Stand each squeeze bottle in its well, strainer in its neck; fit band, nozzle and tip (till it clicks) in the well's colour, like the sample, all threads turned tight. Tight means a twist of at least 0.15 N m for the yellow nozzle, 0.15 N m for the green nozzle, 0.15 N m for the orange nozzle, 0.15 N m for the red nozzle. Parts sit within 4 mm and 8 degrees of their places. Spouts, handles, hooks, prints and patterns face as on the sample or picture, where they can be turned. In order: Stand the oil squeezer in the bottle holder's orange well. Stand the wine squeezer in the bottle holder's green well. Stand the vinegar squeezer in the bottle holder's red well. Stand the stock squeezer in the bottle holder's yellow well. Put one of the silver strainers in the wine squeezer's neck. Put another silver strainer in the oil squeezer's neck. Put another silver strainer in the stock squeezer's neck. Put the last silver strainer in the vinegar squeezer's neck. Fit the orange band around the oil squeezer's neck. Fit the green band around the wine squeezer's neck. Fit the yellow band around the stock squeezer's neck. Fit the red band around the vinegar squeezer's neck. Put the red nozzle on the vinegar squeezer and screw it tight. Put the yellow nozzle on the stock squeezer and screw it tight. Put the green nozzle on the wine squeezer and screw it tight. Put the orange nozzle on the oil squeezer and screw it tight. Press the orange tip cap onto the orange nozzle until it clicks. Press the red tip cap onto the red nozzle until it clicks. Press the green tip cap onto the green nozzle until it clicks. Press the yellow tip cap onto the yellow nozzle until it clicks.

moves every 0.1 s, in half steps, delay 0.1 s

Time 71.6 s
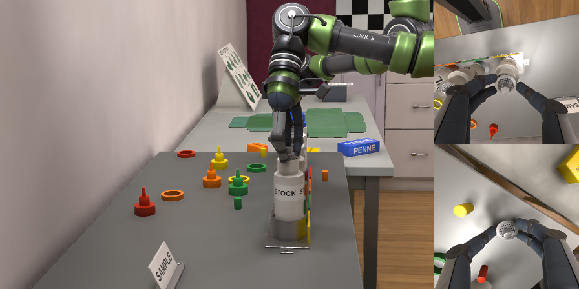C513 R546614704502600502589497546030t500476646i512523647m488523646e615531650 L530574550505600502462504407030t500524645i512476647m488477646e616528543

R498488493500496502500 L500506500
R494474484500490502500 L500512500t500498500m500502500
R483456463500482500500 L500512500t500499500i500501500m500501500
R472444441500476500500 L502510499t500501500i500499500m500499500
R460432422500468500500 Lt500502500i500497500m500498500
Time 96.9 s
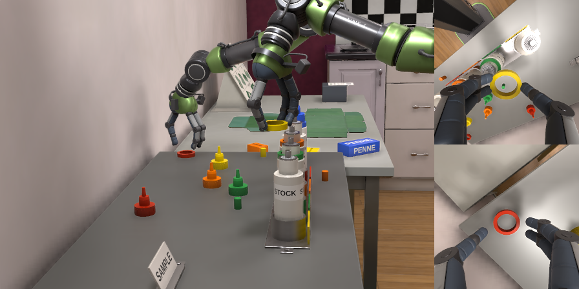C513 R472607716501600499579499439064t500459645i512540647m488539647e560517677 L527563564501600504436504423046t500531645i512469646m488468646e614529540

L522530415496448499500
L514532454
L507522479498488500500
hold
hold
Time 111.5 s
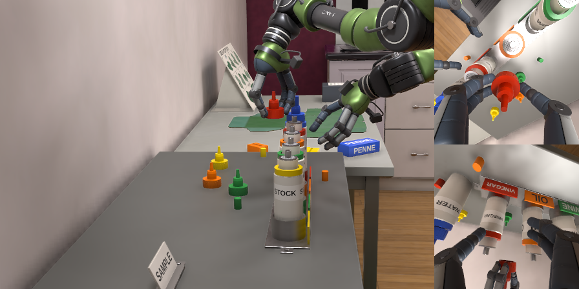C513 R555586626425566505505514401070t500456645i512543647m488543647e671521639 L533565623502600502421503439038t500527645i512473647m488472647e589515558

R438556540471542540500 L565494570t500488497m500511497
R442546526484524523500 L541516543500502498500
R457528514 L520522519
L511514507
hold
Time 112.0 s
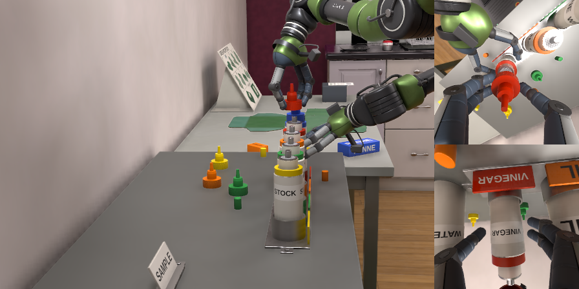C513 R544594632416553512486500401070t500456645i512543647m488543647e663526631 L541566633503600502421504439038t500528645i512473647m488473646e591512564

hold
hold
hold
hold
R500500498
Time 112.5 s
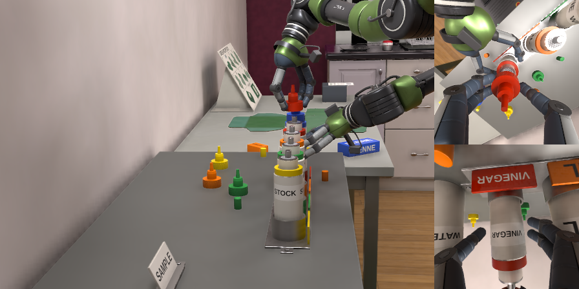C513 R544594632416553512486500401070t500456645i512543647m488543647e662526631 L541566633503600502420504439038t500528645i512473647m488473646e591512564

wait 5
R503498497
hold
hold
hold
L504508493
L507518489
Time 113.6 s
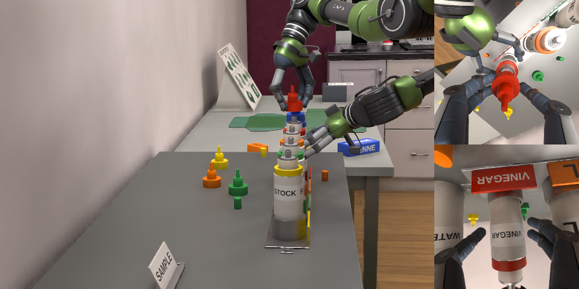C513 R544594632416553512486500401070t500456645i512543647m488543647e662526631 L541566633503600502420504439038t500528645i512473647m488473646e591512564

L507530489
L504534493
L503530497
L502524499
L502524499
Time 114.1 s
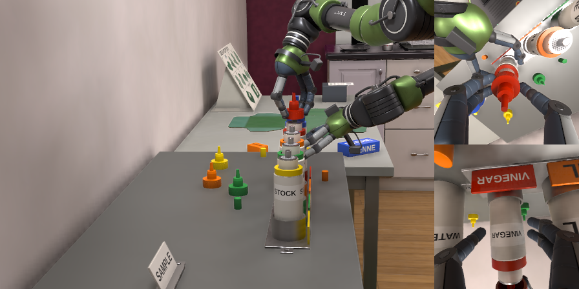C513 R544594632416553512486500401070t500456645i512543647m488543647e662526631 L542572631503600502421504439038t500528645i512473647m488473646e592513563

L502526499
L501522496
hold
hold
hold
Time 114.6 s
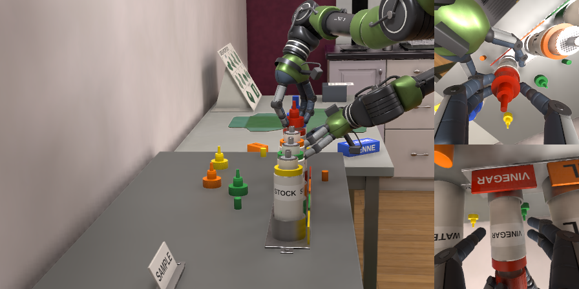C513 R544594632416553512486500401070t500456645i512543647m488543647e662526631 L542576631503600502420504439038t500528645i512473647m488473646e592513563

R500500498t500505500i500496500m500496500 L502502499500520500500
R499500498i500495500m500495500 L502502499500544500500
Rt500505500i500495500m500495500 L502502499500584500500
Rt500505500i500495500m500495500 L500502498500618500500
Rt500505500i500495500m500495500 L500502498500642500500
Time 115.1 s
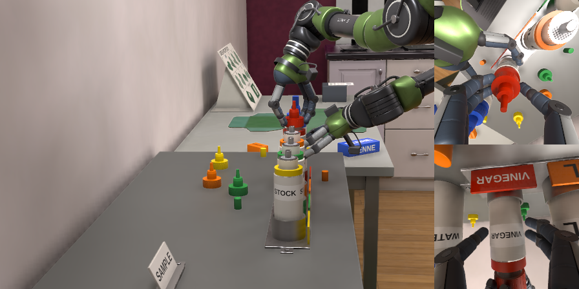C513 R544594632416553512486500401059t500461645i512538647m488538647e662526631 L542576632504600501405504470038t500528645i512473647m488473646e594516559

Rt500505500i500495500m500495500 L500502498501654502500
Rt500505500i500495500m500495500 L502502499501658502500
Rt500499500i500495500m500495500 L502502499501654502500t500491498i500508498m500508498
Rt500501500i500499500m500499500 L500502498503616503500t500497499i500503499m500503499
Rt500506499i500496499m500496499 Lt500501500i500499500m500499500
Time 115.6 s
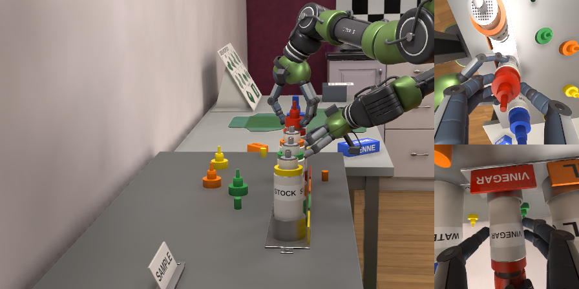C513 R544594631416553512486500401052t500464645i512533647m488533647e662526631 L542576632503600497423504563039t500528645i512473647m488473646e596523547

R500498498500506500500t500512498i500493498m500493498 L499500498502496500500t500502500i500498500m500498500
R500498498500510500500t500515497i500490498m500490498 L500498498500438500500t500503500i500497500m500497500
R501498496500516500500t500513497m500489498 L500498498500398500500t500504500i500496500m500496500
R501498496500516500500t500513497i500489498 L500496498501380502500
R501498496500518500500 L500496498501374502500i500497500
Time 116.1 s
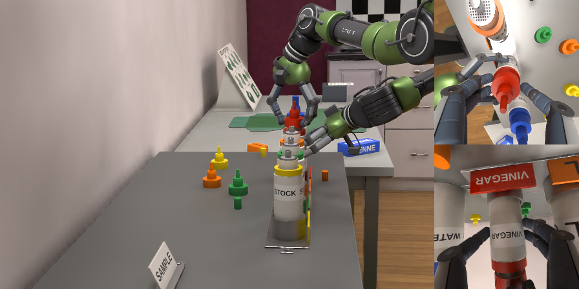C513 R544594632417553518479500402049t500466645i512533646m488533646e659527631 L542576632504600498407504536047t500533645i512468647m488468646e596522550

R501500494500518500500 L500496498501370502500t500502500m500498500
R501500494502518500500 L501498496500370502500t500501501
R501498494502518500500 L501498496500370502500t500501501
R501498496500518500500 L501496496500370502500
R501498496500516500500 L501496496500376502500t500496500i500504500m500504500
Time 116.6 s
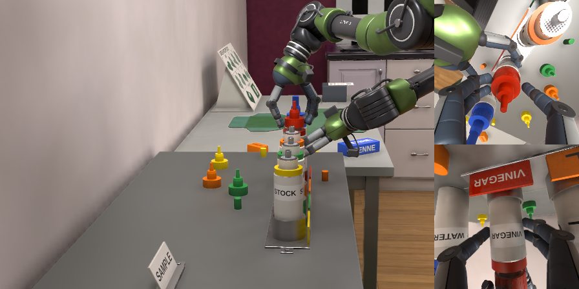C513 R544594631420553528467500405049t500466645i512533646m488533646e654529631 L542576632503600502412504452051t500534646i512467647m488467646e593515561

R501498496500512500500 L501496496500406500500t500495500i500505500
L501498496500440500500t500495500i500505500m500505500
L501498496t500495500i500505500m500504500
R503498497500500500500 L501498496500494500500t500495500i500499500m500505500
R502498499500490500500 L502498499500534500500t500500499i500499500
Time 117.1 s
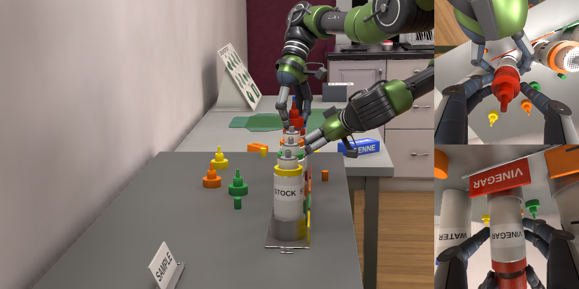C513 R544594631421553532463500407049t500466645i512533646m488533646e652529631 L542576631502600503440504420041t500529646i512471647m488471646e589510566

R504498501500480500500 L500498498500576500500t500495498i500504499m500503499
R503498503500472500500 L502500500500608500500t500490497i500509498m500506498
R503498503500468500500 L500498500500622502500t500486497i500511498m500509498
R504498501502468500500 L500498500500628502500t500486497
R502498500502466500500 L500498498500630502500t500487497m500510498
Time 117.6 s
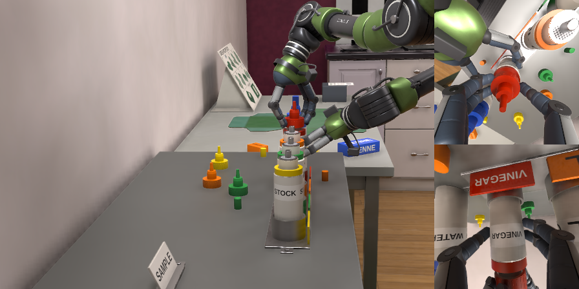C513 R544594632418553520476500403049t500466645i512533646m488533646e657528631 L542576632504600502407504463039t500527645i512472646m488472646e593515561

R501500502502466500500 L500498498501630502500i500511498
R501498502500466502500 L500498500501630502500t500488497
R501498502500466500500 L502498500501628502500
R501498502500468500500 L502498500501624502500t500491498i500508498m500508498
L500498498501594502500t500497499i500503499m500503499
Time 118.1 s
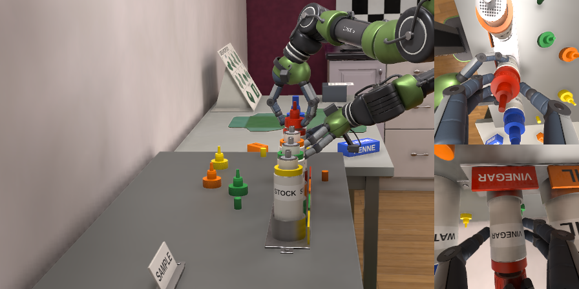C513 R544594632415553499501500400049t500466645i512533646m488533646e667525627 L542576632503600497416504554039t500527645i512472647m488472646e596522548

R502498499 L500498498501554502500t500501500i500499500m500499500
R503500497501504502500 L499498496502490500500t500502500i500498500m500498500
R503500495500518502500 L501498496500436500500t500503500i500497500m500497500
R501498494500528500500 L501498496500396500500t500504500i500496500m500496500
R501498494500532500500 L500498498500378500500t500504500
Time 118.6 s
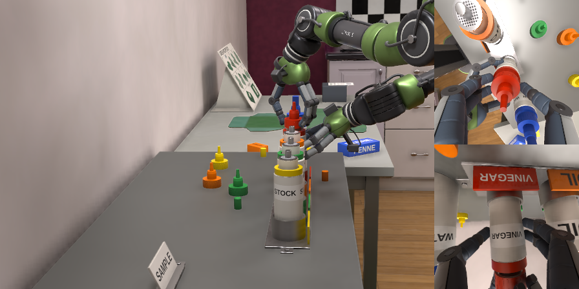C513 R544594632415553501499500400049t500466645i512533646m488533646e667525628 L542576632504600498414504551046t500531645i512468647m488469646e596522548

R501498494500532500500 L499498498501372502500t500503500
R502500492500532500500 L499498498501370502500t500502500
R502498492500534500500 L499498496500370502500
R502498492500534500500 L501496496500370502500
R502498492500534500500 L501496494500370502500
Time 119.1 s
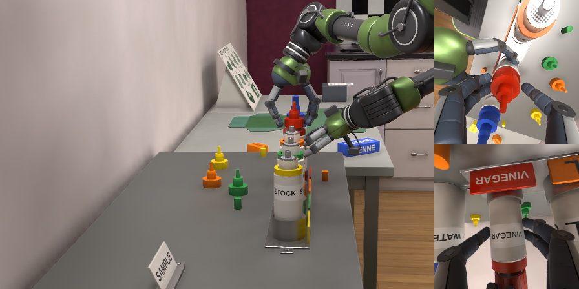C513 R544594632417553520476500403049t500466645i512533646m488533646e658527631 L542576632504600502405504468050t500534645i512467647m488467646e594516559

R500498492500532500500 L501496494500376502500t500496500i500504500m500504500
L501496494500406502500i500505500m500505500
R501498496500514498500 L501496496498440501500t500495500i500505500
Lt500495500i500505500m500505500
L502498499500488500500t500496500i500505500m500505500
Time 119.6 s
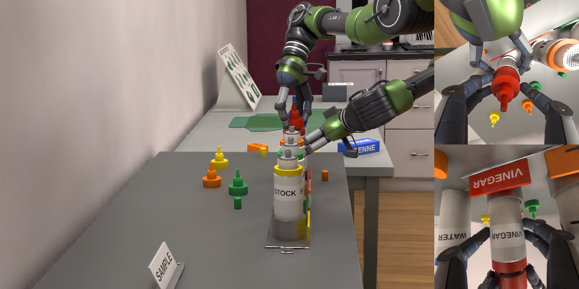C513 R544594631421553532462500407049t500466645i512533646m488533646e652529631 L542576631502600503440503420041t500529645i512471647m488471647e589509567

Lt500499500i500502500m500501500
Lt500494499i500505499m500505499
Lt500489497i500509498m500508498
Lt500487496i500510497m500510497
R502498499502498500500 L500498498500506500500t500487496i500512497m500511497
R502498499502490500500 L500498498500540500500
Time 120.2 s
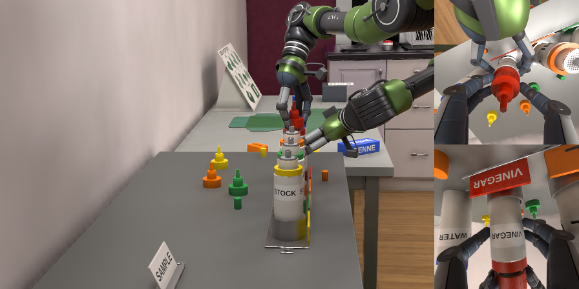C513 R544594631422553532462500407049t500466645i512533646m488533646e652529631 L542576631502600503441503420038t500527645i512472647m488472646e589509567

R504500501502480500500 L500498498500576500500
R504500501500472500500 L502500499500608500500
R504498501500468500500 L502498499500622500500
R504498501500466500500 L502498500500628502500
R501498502500466500500 L500498500501630502500
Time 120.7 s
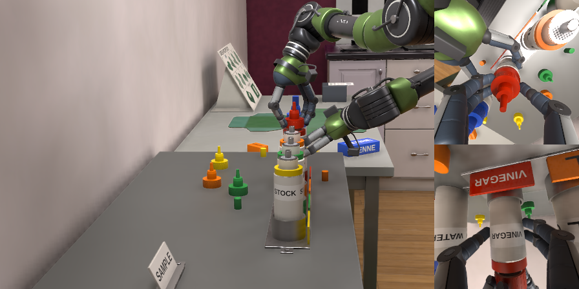C513 R544594631417553518478500402049t500466645i512533646m488533646e659527631 L542576632504600501404504471038t500527645i512472647m488472646e594516558

R501498502500466502500 L500498500501630502500
R501498502501466502500 L500498500501630502500
R501498502501466502500 L502498499501628502500
R502498500502468500500 L502498499501624502500t500491498i500509498m500508498
L500498498501594502500t500497499i500503499m500503499
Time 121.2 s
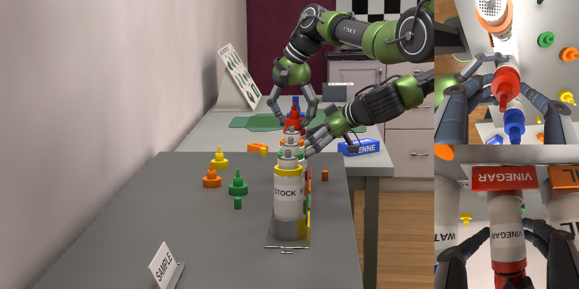C513 R544594632415553499501500400049t500466645i512533646m488533646e667525627 L542577632503600498416504555038t500527645i512472647m488472646e596522548

L500498500502554500500t500501500i500499500m500499500
R500498498500504500500 L499498498502490500500t500502500i500498500m500498500
R501500496500518500500 L499498498500436500500t500503500i500497500m500497500
R501498494500526500500 L500498498500396500500t500504500i500496500m500496500
R501498494500532500500 L501498496500378500500t500505500i500496500m500496500
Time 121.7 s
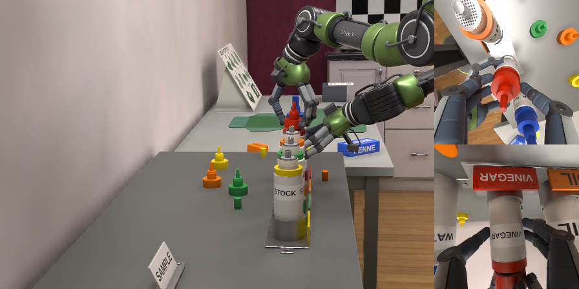C513 R544594632415553501499500400049t500466645i512533646m488533646e666525627 L542577632504600498414504551045t500531645i512469647m488469646e596522548

R501498494500532500500 L501498496500372502500m500498500
R504500493500534500500 L499496496500370502500
R502498492500534500500 L499498496500370502500
R502498492500534500500 L501496496500370502500t500500501
R500498492502534500500 L501498496500370502500
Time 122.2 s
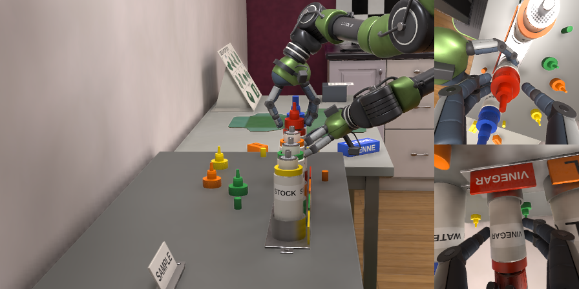C513 R544594632418553520476500403049t500466645i512533646m488533646e658528631 L542577632504600501405504468051t500535645i512466647m488467646e594516559

R502498492500532500500 L501496496500376502500t500496500i500505499m500504500
L501496496500406502500t500495500i500505500m500505500
R501498496500512500500 L501496496500440502500t500495500i500505500
R501498496 Lt500495500i500505500m500505500
L503498497500494500500t500495500i500499500m500505500
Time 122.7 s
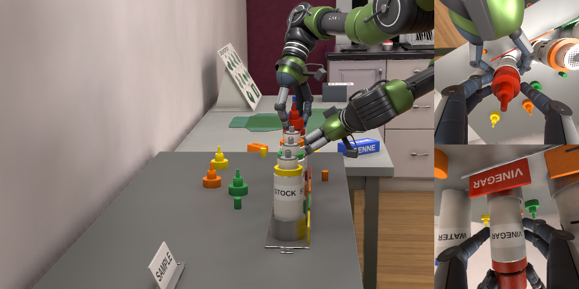C513 R544594631421553531463500407049t500466645i512533646m488533646e652529631 L542576632502600503439504420042t500530646i512471647m488471646e589509567

R502498499500492500500 L501498496500534500500t500499500i500501500m500500501
R502498500500480500500 L500500498500576500500t500495498i500505499m500503499
R503498503500472500500 L500500500500608500500t500490497i500509498m500507498
R503498503502468500500 L502500500500622500500
R503498503502466500500 L500498498500628502500t500490498i500509498m500507498
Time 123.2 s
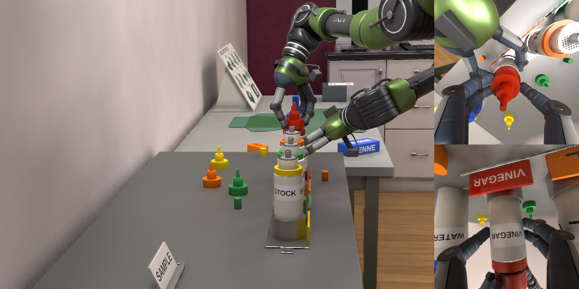C513 R544594631418553522474500403049t500466645i512533646m488533646e657528631 L542577632504600502411504455039t500528645i512471647m488473646e593515561

R503498503500466500500 L500498498500630502500t500489497i500510498m500508498
R503500503500466500500 L500498498501630502500t500488497i500511498m500509498
R501498502500468500500 L500498500501630502500
R501500502500468500500 L500498500501630502500
R501498502500468500500 L500498500501624502500t500491498i500508498m500507498
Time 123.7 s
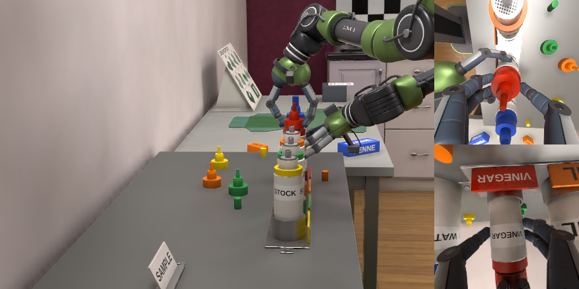C513 R544594632415553503496500400049t500467645i512533646m488533647e666525628 L542577632504600498408504540038t500528645i512472647m488473646e596521550

L500498500501594502500t500497499i500503499m500502499
R504498499 L500498498502552500500t500501500i500499500m500499500
R503498497501504502500 L500498498502490500500t500502500i500498500m500498500
R503500497501518502500 L501498496502436500500t500503500i500497500m500497500
R503498495500528500500 L503498497502398500500t500504500i500496500m500496500
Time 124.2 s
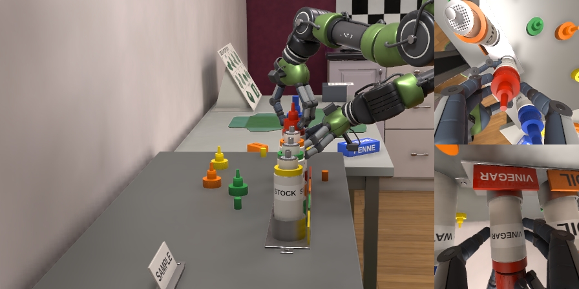C513 R544594632415553498503500400049t500466645i512533646m488533647e667525626 L541577632503600497423504563044t500530645i512469647m488470646e596523547

R501498494500532500500 L501498496502378500500i500497500
R502498492500532500500 L500498498500372500500t500503500
R502500492500532500500 L499498498500370502500
R502498492500534500500 L501498496500370502500m500499500
R500498492500534500500 L501496496500370502500
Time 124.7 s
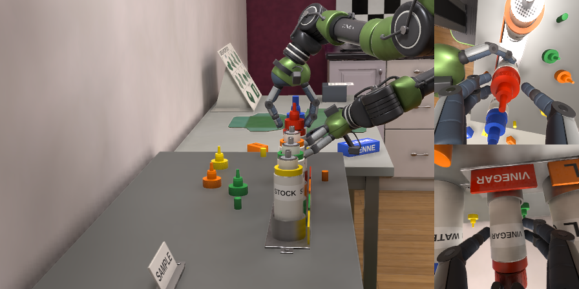C513 R544594632417553516481500402049t500466645i512533646m488533647e660527631 L542577632504600501401504485050t500534645i512467647m488467646e595518556

R500498492500534500500 L501496496500370502500
R502498492500532500500 L501496494500376502500t500497500i500504500m500504500
R501498494 L501496494500406502500t500496500i500505500
L501496496500440502500t500496500i500505500m500504500
R501498496500506500500 Lt500496500i500505500m500504500
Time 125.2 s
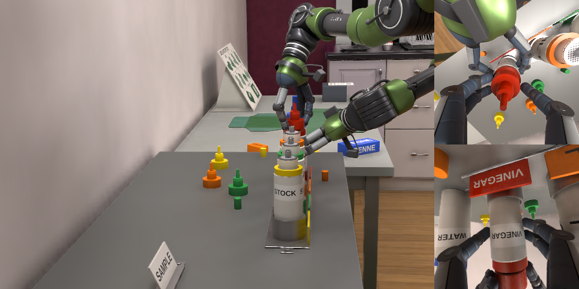C513 R544594631421553531463500407049t500467645i512533646m488533647e653529631 L542577631502600503437503423044t500531645i512470647m488470646e590510566

L502498499500488500500t500496500i500501500m500504500
Rt500512498m500488497 Lt500499501m500504501
Lt500499500i500503499m500501500
Lt500493499i500507499m500505499
Lt500489497i500510498m500508498
R502498499502498500500 L501498496500506500500t500489497m500508498
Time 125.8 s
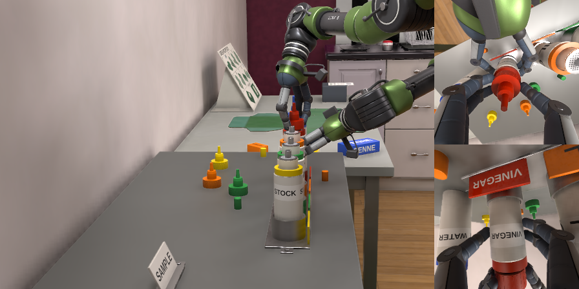C513 R544594631421553532462500407049t500466645i512533646m488533646e652529631 L542577632502600503441503419039t500528645i512472647m488473647e589509567

R502498500502490500500 L500498498500538500500t500488497i500511498m500510498
R504498501500480500500 L500500498500576500500t500488497
R504498501500472500500 L502500499500608500500i500512497m500510497
R504498501500468500500 L502498499500624500500
R503498503500466500500 L502500499500628502500t500487496i500513497m500511497
